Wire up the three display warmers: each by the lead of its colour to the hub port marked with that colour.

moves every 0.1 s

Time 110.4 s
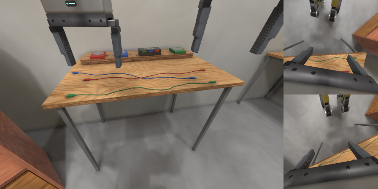C536 R546517311500600500400500510110e594476259 L474527317500600500400500509110e413484281 E506537

hold
R500499500 L500499500
R500495500e500495500 L500495500e500495500
R500490500e500489500 L500490500e500489500
R500485500e500484500 L500485500e500484500
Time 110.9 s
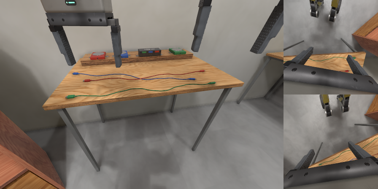C536 R546516311500600500400500510110e594476259 L474526317500600500400500509110e413484280 E506537

R500481500e500481500 L500481500e500481500
R500477500e499479500 L500477500e500479500
R500474499e499479500 L500474500e501478500
R500476500e499479500 L500476500e501479500
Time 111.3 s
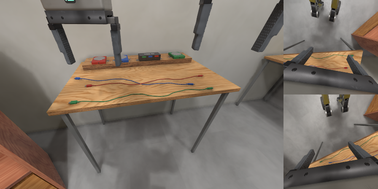C536 R546515311500600500400500509110e594476259 L474525317500600500400500509110e413484280 E506537

R500480500e500480500 L500480500e500480500
R500481500e500480500 L500481500e500480500
R500480500e500480500 L500480500e500480500
R500479500e500480500 L500479500e500480500
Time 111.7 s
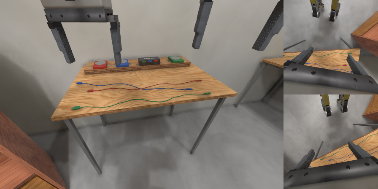C536 R546515311500600500400500510110e594476259 L474525317500600500400500509110e413484280 E506537

R500481500e500480500 L500481500e500480500
R500481500e500480500 L500481500e500480500
R500481500e500480500 L500481500e500480500
R500480500e500480501 L500480500e500480500
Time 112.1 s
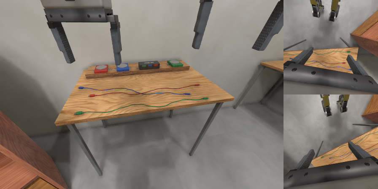C536 R546515311500600500400500510110e594476259 L474525317500600500400500509110e413484280 E506537

R500481500e500480501 L500481500e500480500
R500480501e500480500 L500480500e500480500
R500480500e500480500 L500480500e500480500
R500480500e500480500 L500480500e500480500
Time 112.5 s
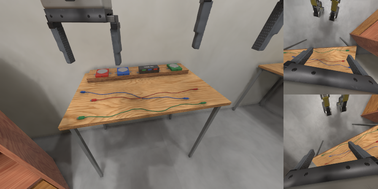C536 R546515311500600500400500510110e594476259 L474525317500600500400500509110e413484280 E506537

R500480500e500480500 L500480500e500480500
R500481500e500480500 L500481500e500481500
R500481500e500481500 L500481500e500481500
R500481500e500481500 L500481500e500481500
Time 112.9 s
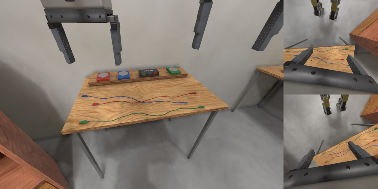C536 R546515311500600500400500510110e594476259 L474525317500600500400500509110e413484280 E506537

R500481500e500481500 L500481500e500481500
R500482500e500481500 L500482500e500481500
R500485500e501482500 L500485500e499482501
R500490500e502485500 L500490500e498486501
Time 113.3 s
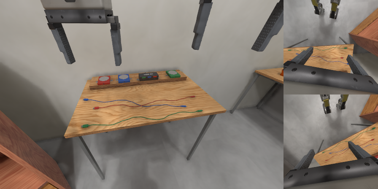C536 R546516311500600500400500510110e594476259 L474526317500600500400500509110e413484280 E506537

R500495500e501492500 L500495500e499493501
R500499500 Le500498500
hold
hold
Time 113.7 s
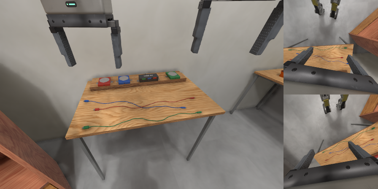C536 R546517311500600500400500510110e594476259 L474527317500600500400500509110e413484281 E506537

hold
B504500495
L500500500 B513500482
B525499465
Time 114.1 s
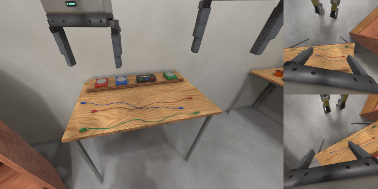C536 R546516311500600500400500510110e594477260 L474526317500600500400500509110e412484279 E506537

R502501503 L502501503 B535498451
B542498441
B545498436
B544498437
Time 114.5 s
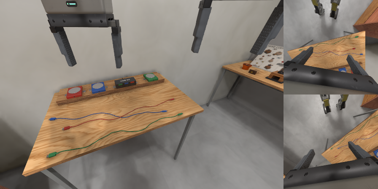C536 R546517311500600500400500510110e593476259 L474527317500600500400500509110e412484276 E506537

B540498444
B532498455
B521499470
B509499487
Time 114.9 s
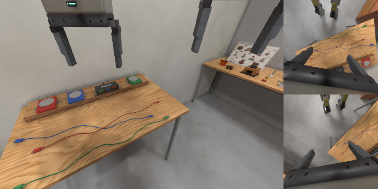C536 R546517311500600500400500510110e594476258 L474527317500600500400500509110e413484279 E506537

R498498497 L498499497 B507500496
B516500496
B530500490
B543499485
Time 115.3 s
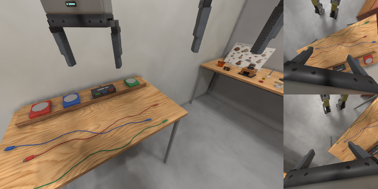C536 R546516311500600500400500510110e594476258 L474527317500600500400500509110e412484278 E506537

B553499481
B559499479
L500500501 B561499479
B559499480
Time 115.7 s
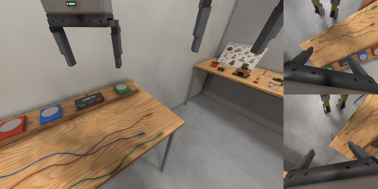C536 R546517311500600500400500510110e594476256 L474527317500600500400500509110e412484276 E506537

B555499481
R500500499 B547499483
B537500486
B525500491
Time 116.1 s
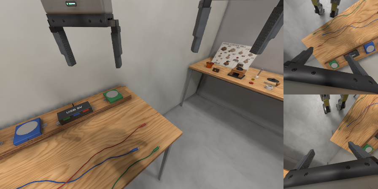C536 R546517311500600500400500510110e594476258 L474527317500600500400500509110e413484278 E506537

B512500496
hold
hold
hold
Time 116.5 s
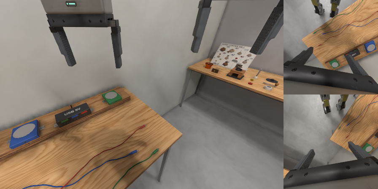C536 R546517311500600500400500510110e594476260 L474527317500600500400500509110e413484281 E506537

hold
hold
hold
hold
E511504
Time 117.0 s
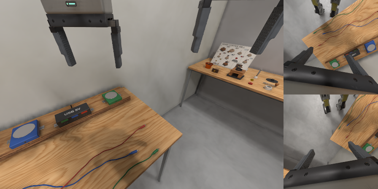C536 R546517311500600500400500510110e594476259 L474527317500600500400500510110e413484281 E506537

E537512
E571523
E601533
E620539
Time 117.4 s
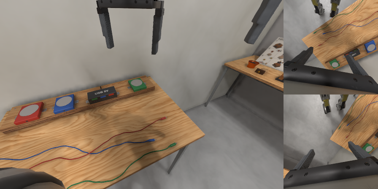C542 R569515295500600500408500540110e599474230 L503525323500600500408500540110e433482307 E524543

E624540
E611536
E584527
hold
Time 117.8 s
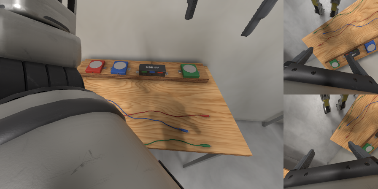C550 R591512260500600500436500577110e588472190 L544522315500600500436500577110e475480332 E550551

hold
hold
hold
hold
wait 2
